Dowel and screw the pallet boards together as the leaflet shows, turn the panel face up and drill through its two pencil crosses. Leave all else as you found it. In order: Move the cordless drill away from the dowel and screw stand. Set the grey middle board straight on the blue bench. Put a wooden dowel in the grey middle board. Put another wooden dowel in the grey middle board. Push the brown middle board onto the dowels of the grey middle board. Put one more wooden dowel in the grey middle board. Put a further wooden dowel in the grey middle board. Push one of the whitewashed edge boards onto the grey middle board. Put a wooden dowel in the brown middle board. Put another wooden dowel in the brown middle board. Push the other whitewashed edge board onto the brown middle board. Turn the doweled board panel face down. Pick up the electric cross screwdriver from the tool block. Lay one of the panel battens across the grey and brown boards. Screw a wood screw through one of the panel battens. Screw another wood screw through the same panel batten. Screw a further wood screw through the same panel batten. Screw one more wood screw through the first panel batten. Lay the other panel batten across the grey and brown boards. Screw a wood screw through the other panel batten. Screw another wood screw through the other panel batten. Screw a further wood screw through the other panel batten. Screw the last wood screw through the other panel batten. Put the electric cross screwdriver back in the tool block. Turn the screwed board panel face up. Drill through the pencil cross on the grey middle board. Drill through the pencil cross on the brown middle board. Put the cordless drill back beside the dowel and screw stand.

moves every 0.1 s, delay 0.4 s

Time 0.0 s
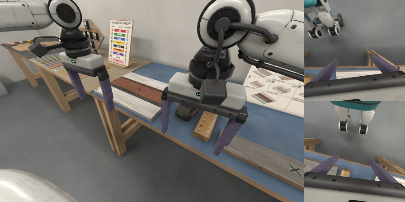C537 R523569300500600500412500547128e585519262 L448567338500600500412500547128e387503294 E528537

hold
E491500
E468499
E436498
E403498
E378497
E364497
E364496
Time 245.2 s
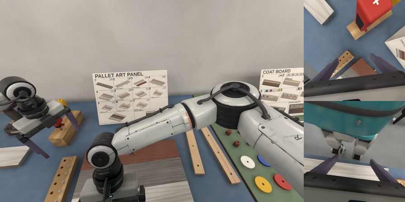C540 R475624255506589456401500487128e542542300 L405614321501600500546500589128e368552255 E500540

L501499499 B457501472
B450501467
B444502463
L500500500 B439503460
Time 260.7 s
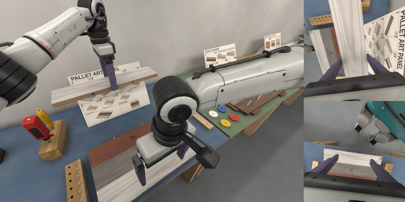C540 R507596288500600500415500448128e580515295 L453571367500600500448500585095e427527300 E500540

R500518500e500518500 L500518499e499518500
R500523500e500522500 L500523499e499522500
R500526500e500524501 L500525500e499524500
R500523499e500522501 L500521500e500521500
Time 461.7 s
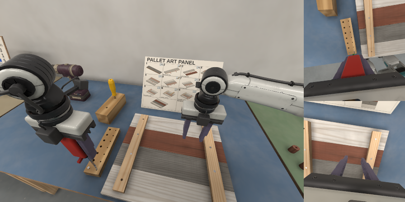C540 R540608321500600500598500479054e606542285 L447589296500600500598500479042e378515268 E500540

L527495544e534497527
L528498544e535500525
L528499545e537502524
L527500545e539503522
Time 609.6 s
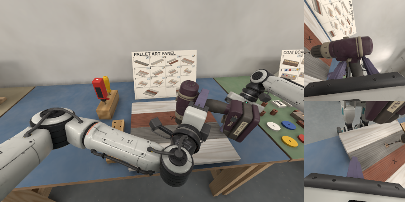C540 R580617336459587471415476548000e609551281 L544566334550506586504400505059e438560298 E500540

hold
hold
L499487500
L499478500
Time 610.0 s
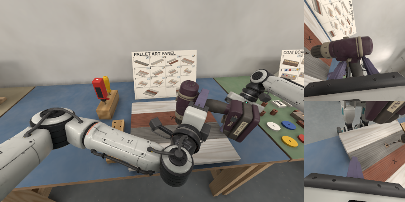C540 R580617336459587471415476548000e609551281 L544566334550506586504400505059e438560298 E500540

L499474500e502485504
L500477501e502485504
L498480513e497487503
L497483527e491490502
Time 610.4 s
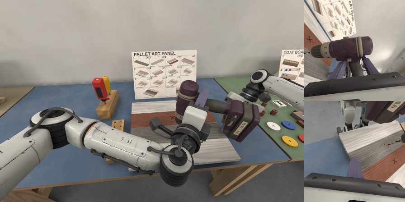C540 R580617336459587471415476548000e609551281 L544565334550506586504400505059e438559298 E500540

L496487537e489493501
L496493539e490493501
L496496538e492494501
L496498533
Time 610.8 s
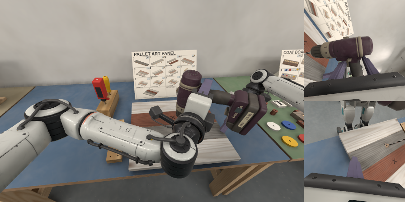C540 R580616336459587471415476548000e609551281 L544557337550507586506400505059e438553300 E500540

L497498519
hold
hold
L501495499
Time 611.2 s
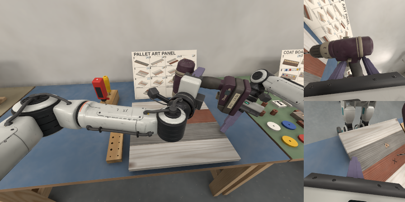C540 R580616336459587471415476548000e609551281 L542554353550507586506400504059e434550300 E500540

hold
hold
hold
hold
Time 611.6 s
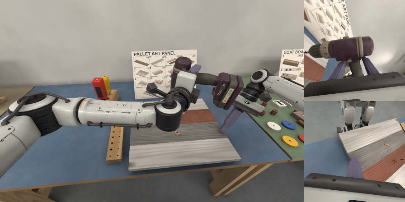C540 R580616336459587471415476548000e609551281 L541555358550507586506400505059e433550300 E500540

hold
hold
hold
hold
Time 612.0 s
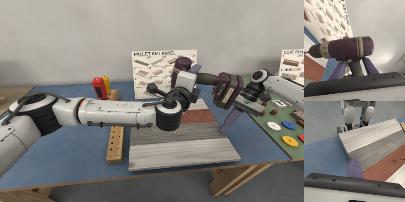C540 R580616336459587471415476548000e609550281 L542555358550507586506400505059e433550300 E500540

hold
hold
hold
hold
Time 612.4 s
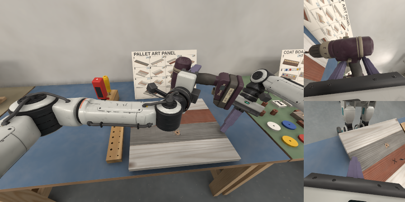C540 R580616336459587471415476548000e609551281 L542555358550507586506400505059e433550300 E500540

hold
hold
hold
hold
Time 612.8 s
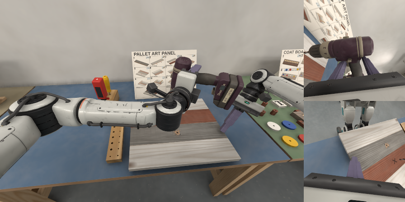C540 R580616336459587471415476548000e609551281 L542555358550507586506400505059e433550300 E500540

hold
hold
hold
hold
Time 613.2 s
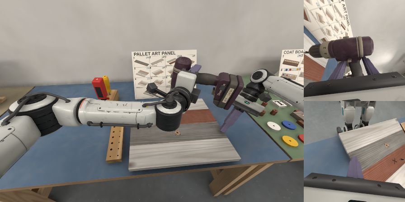C540 R580616336459587471415476548000e609551281 L542555358550507586506400505059e433550300 E500540

hold
hold
hold
hold
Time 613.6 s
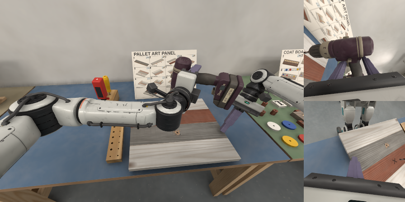C540 R580616336459587471415476548000e609551281 L542555358550507586506400505059e433550300 E500540

hold
hold
hold
hold
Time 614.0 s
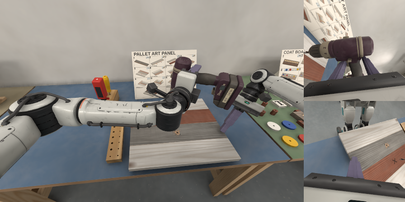C540 R580616336459587471415476548000e609551281 L542555358550507586506400505059e433550300 E500540

hold
hold
hold
hold
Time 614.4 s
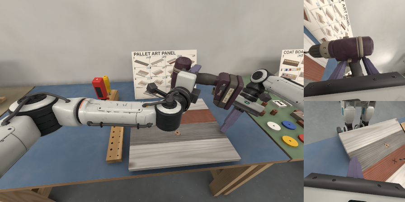C540 R580616336459587471415476548000e609551281 L542555358550507586506400505059e433550300 E500540

hold
hold
hold
hold
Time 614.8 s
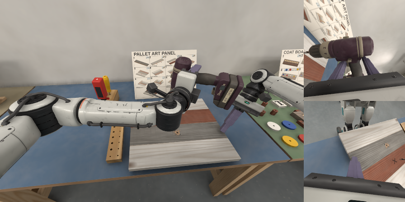C540 R580616336459587471415476548000e609551281 L542555358550507586506400505059e433550300 E500540

hold
hold
hold
hold
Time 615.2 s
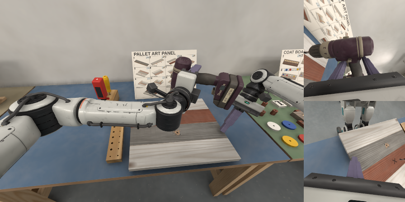C540 R580616336459587471415476548000e609551281 L542555358550507586506400505059e433550300 E500540

hold
hold
hold
hold
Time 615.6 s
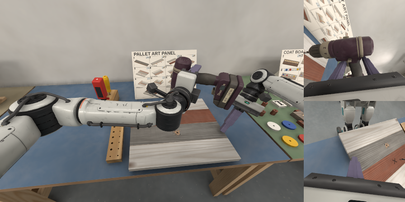C540 R580616336459587471415476548000e609550281 L542555358550507586506400505059e433550300 E500540

hold
hold
hold
hold
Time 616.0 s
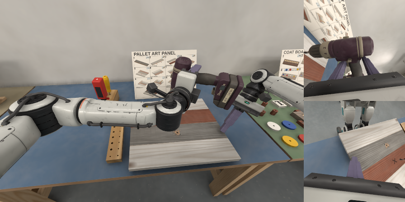C540 R580616336459587471415476548000e609550281 L542555358550507586506400505059e433550300 E500540

hold
hold
hold
hold
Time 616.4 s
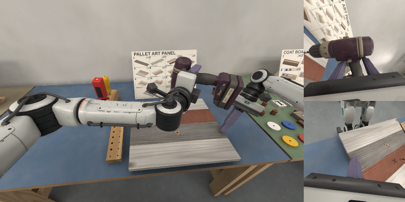C540 R580616336459587471415476548000e609550281 L542555358550507586506400505059e433550300 E500540

hold
hold
hold
hold
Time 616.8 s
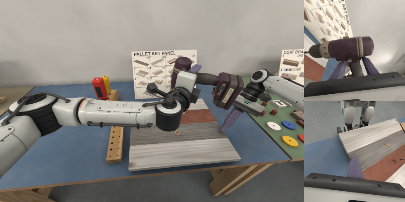C540 R580616336459587471415476548000e609550281 L542555358550507586506400505059e433550300 E500540

hold
hold
hold
hold
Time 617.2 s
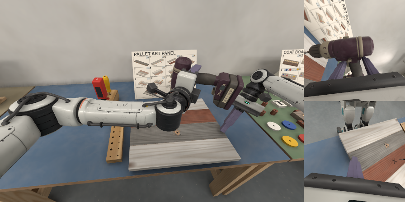C540 R580616336459587471415476548000e609550281 L542555358550507586506400505059e433550300 E500540

hold
hold
hold
hold
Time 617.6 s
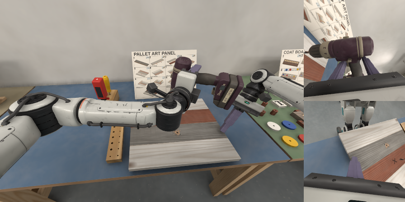C540 R580616336459587471415476548000e609550281 L542555358550507586506400505059e433550300 E500540

hold
hold
hold
hold
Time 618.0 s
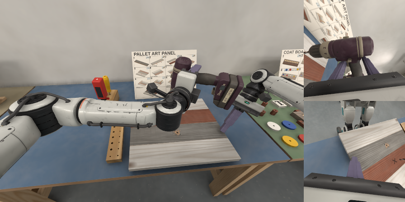C540 R580616336459587471415476548000e609550281 L542555358550507586506400505059e433550300 E500540

hold
hold
hold
hold
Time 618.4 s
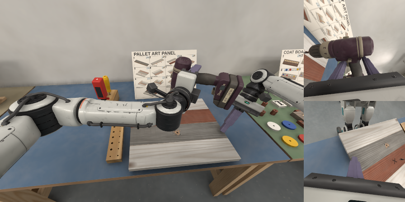C540 R580616336459587471415476548000e609550281 L542555358550507586506400505059e433550300 E500540

hold
hold
hold
hold
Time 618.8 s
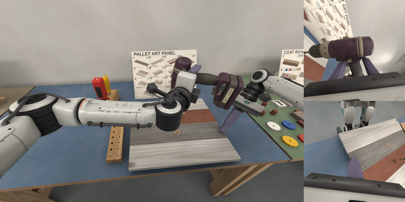C540 R580616336459587471415476548000e609550281 L542555358550507586506400505059e433550300 E500540

hold
hold
hold
hold
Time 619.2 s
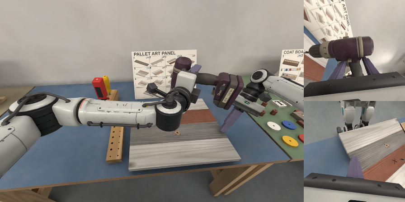C540 R580616336459587471415476548000e609550281 L542555358550507586506400505059e433550300 E500540

hold
hold
hold
hold
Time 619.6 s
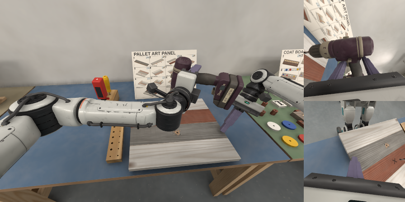C540 R580616336459587471415476548000e609550281 L542555358550507586506400505059e433550300 E500540

hold
hold
hold
hold
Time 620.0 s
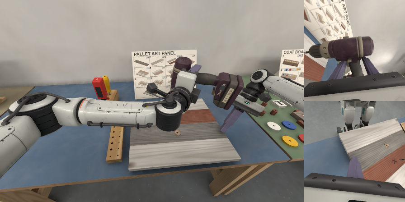C540 R580616336459587471415476548000e609550281 L542555358550507586506400505059e433550300 E500540

hold
hold
hold
hold
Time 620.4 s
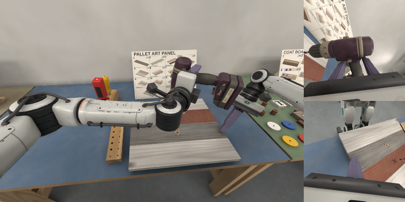C540 R580616336459587471415476548000e609550281 L542555358550507586506400505059e433550300 E500540

hold
hold
hold
hold
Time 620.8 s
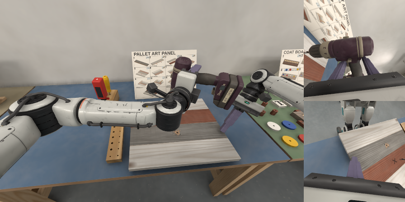C540 R580616336459587471415476548000e609550281 L542555358550507586506400505059e433550300 E500540

hold
hold
hold
hold
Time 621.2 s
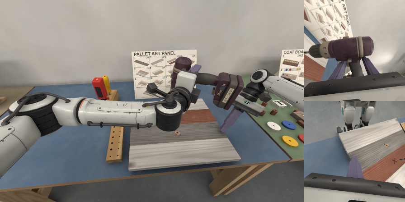C540 R580616336459587471415476548000e609550281 L542555358550507586506400505059e433550300 E500540

hold
hold
hold
hold
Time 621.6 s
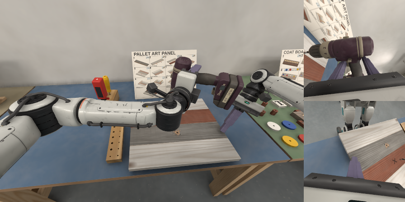C540 R580616336459587471415476548000e609550281 L542555358550507586506400505059e433550300 E500540

hold
hold
hold
hold
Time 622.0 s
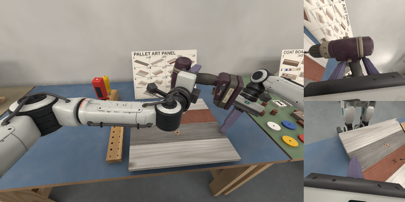C540 R580616336459587471415476548000e609550281 L542555358550507586506400505059e433550300 E500540

hold
hold
hold
hold
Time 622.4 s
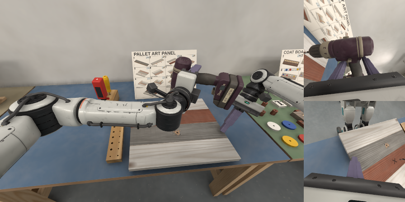C540 R580616336459587471415476548000e609550281 L542555358550507586506400505059e433550300 E500540

hold
hold
hold
hold
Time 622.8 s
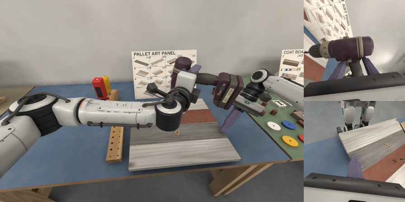C540 R580616336459587471415476548000e609550281 L542555358550507586506400505059e433550300 E500540

hold
hold
hold
hold
